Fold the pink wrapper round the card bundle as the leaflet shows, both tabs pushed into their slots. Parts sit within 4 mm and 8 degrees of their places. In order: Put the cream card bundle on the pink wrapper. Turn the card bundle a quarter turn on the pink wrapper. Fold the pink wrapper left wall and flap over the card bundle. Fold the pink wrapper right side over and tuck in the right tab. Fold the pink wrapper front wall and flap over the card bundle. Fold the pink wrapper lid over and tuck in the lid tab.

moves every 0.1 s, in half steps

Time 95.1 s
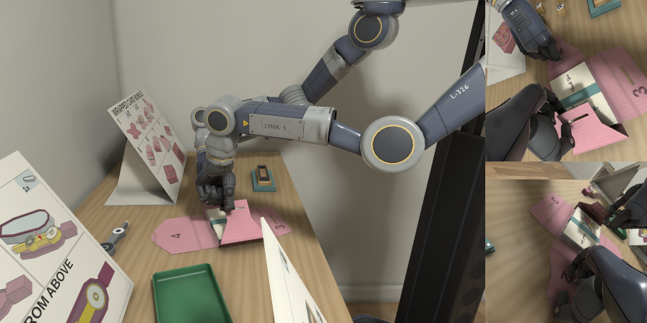C520 R483604462500600500531500405015t517526606i517568608m506544574r490541566l479539559e543542508 L492588414516593467541463417000t517465605i519447609m507455563r490458556l478458551e562537379

L514454459529500515500t499512501i498485499m500501505r500500503l501502503
L517456449531500513500t498519504i497480499m500501506r500501504l500501503
Ri498506504 L522458440531500513500t499514503i498483498m500500506r500502507l501502505
L538458438531500513500t500510502i499491499m500500506r500500504l500501503
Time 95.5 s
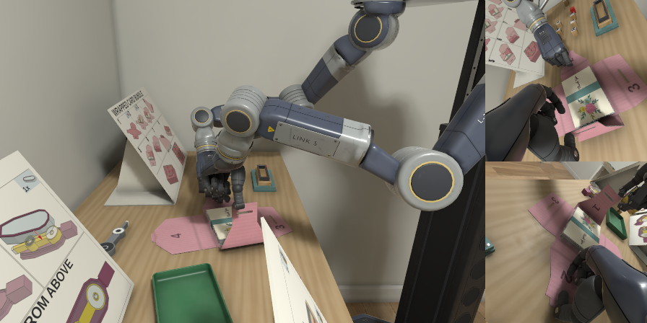C520 R483604462500600500531500405015t517526606i517568608m506544574r490541566l479539559e543542508 L495578404505599489544488411025t515482608i516428608m507456568r490459560l478460554e573546369

L549460437528502513500t500502498m500500506r500500504l500500502
L549480431529502515500t501499498r500500502l500500502
L544506427532500515500t501497498r500500502
L540528429534500513500r500500502
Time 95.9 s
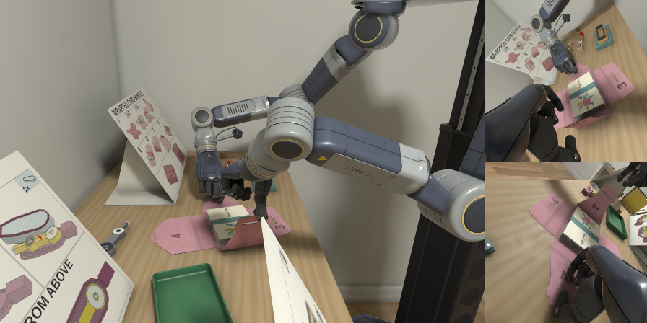C520 R483604462500600500531500405015t517526606i517568608m506544574r490541566l479539559e543542508 L505574390493599512543514411027t516483606i516425608m507456574r490459564l478460558e587555365

L532542438531500513500t500499500l501500501
L522556456531500513500r500501501l501500501
L511564478526500512500r500501501
L498566509515500507500l500500501
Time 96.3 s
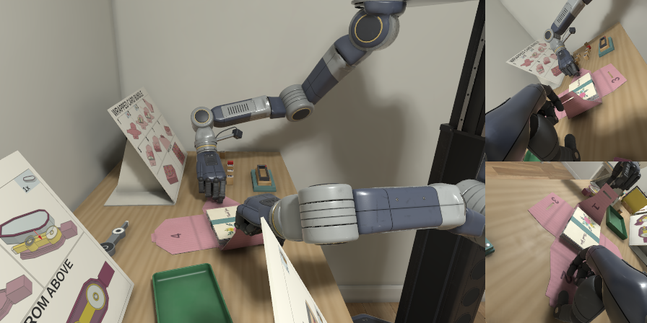C520 R483604462499600500531500405015t517526606i517568608m506544574r490541566l479539559e543542508 L510585382483592535541539417026t516482606i516425608m507456574r490460566l479460559e597559365

L487556539
L481524562
L479494574500500500500
L478490571502500501500
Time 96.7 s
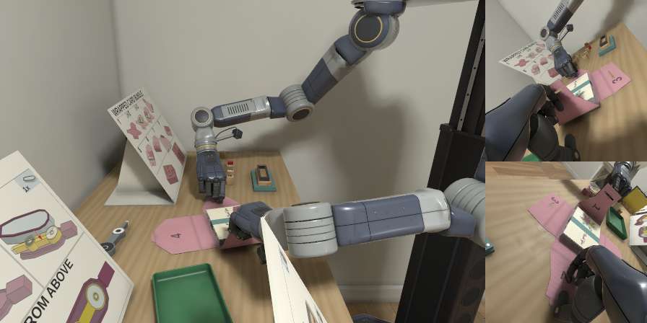C520 R483604462500600500531500405015t517526606i517568608m506544574r490541566l479539559e543542508 L506592392482591536540541418026t516482606i516425608m507456574r490460566l478460559e596559368

L480502560503500503500
L484516552507500504500
Ri498506505 L486522544513500506500
L493522520516500509500
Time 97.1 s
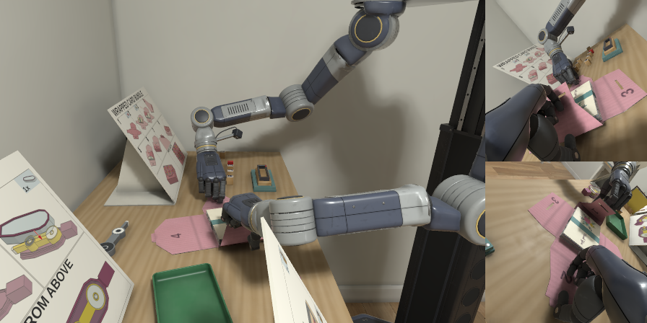C520 R483604462500600500531500405015t517526606i517568608m506544574r490541566l479539559e543542508 L501594406480589542539546420026t516482606i516425608m507456574r490460566l478460559e594558370

L498520499519498511500
L502520491522498511500
L501518493521500510500t501496500i501504500
L497512503507500504500t500497499i500503499
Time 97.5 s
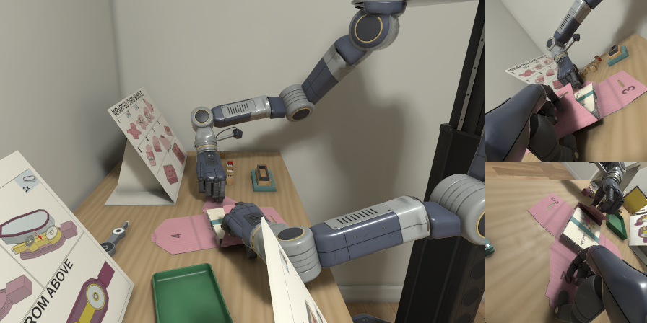C520 R483604462499600500531500405015t517526606i517567608m506544574r490541566l479539559e543541508 L501597406473579555535561429025t516481606i516426608m507456574r490460566l478460559e594558370

Ri498507504 L498512511493500496500t500493499i501507498m500500497r500500497l501500498
L500512513t501489497i502511496
L500510513t501488497i502511496m500500497r500500497l501500497
L498510514491502495500t501494499i501505499m500500497r500500497
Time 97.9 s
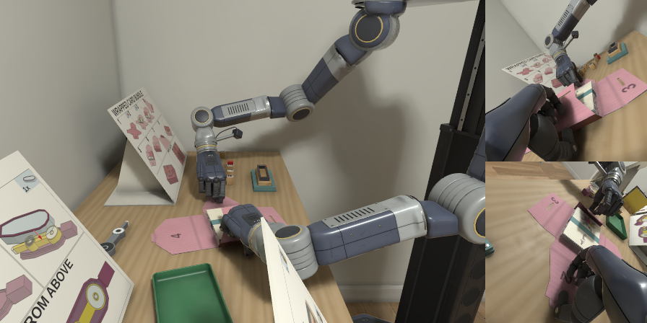C520 R483604462499600500531500405015t517526606i517567608m506544574r490541566l479539559e542541508 L500599408474582552536558427009t517470604i518437604m507456571r490460563l479460557e593558370

L498506514481502492500t501494499i500505500m500500497r500500497l500500498
L498502509487500494500t501495499i500505500m500500497r500500497l500500498
Lt501496500i500503501m500500497l500500498
Lt501498501i500501502r500499498l500499498
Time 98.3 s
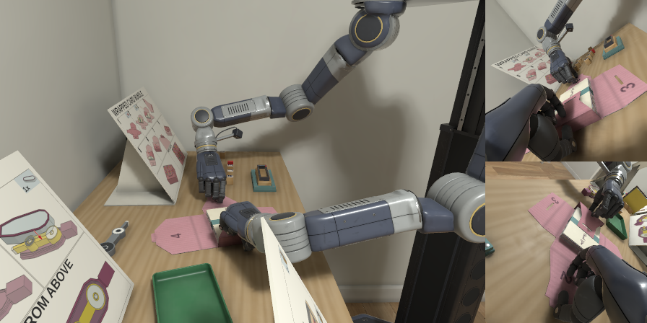C520 R483604462499600500531500405015t517526606i517567608m506544574r490541566l479539559e542541508 L500599409478587545538550422006t517468604i518439604m507456567r490460560l479460555e593558370

Ri498507503 Lt500500501i499499502m500500499l500499499
Li500500501r500499500
L502506501496500499500
L501508498491500495500i500501500r500501501l500501501
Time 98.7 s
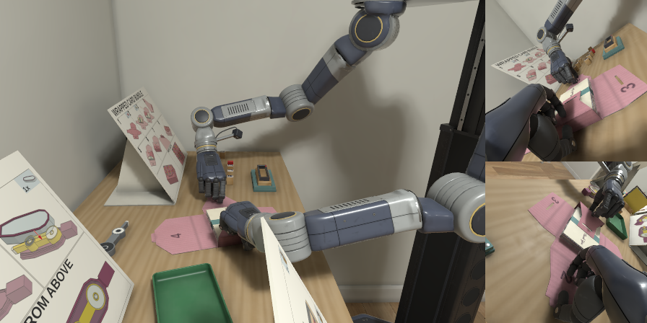C520 R483604462499600500531500405015t517526606i517568607m506544574r490541566l479539559e542541508 L500599409478587544538549422006t517468605i518438605m507456566r490459559l478459554e593558370

R501500498 L500508497491500495500t500499499
R503488500
R494484519493500496500i499506503 Li500500501
R485488548480500493500i500499500
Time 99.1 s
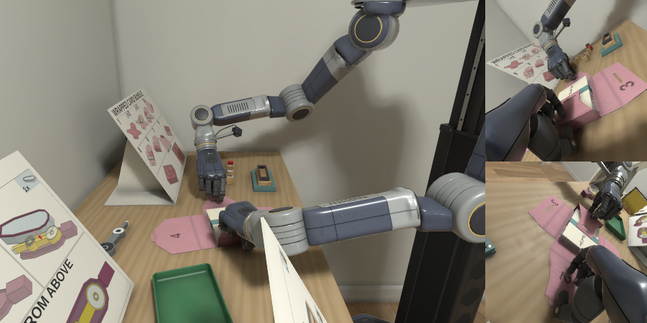C520 R483603462500600500531500405018t517526606i516574611m506544574r490541566l479539559e542541508 L500600409480589541539545420006t517468605i519439603m507456566r490460560l478460554e592558370

R486496544481502494500i501495497 Li500500502
R497504516491502498500i501494497
R503504500i501496498
Li499499503
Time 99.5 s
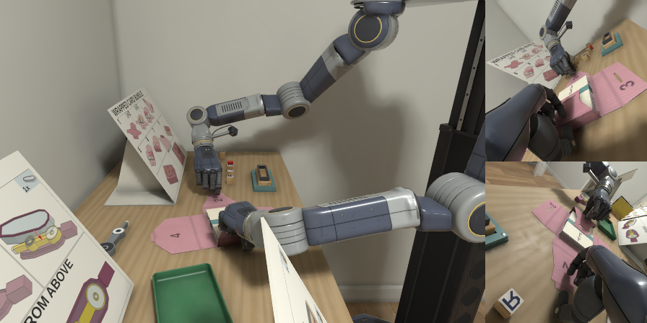C520 R481603469503599489530489405016t517526606i517569608m506544574r490541566l479539559e540540508 L499600408480589541539545420005t517468605i519439603m507456566r490460560l478460554e592558370

hold
Li499499503
R500500500
R500504500 Li499499504
R500510497
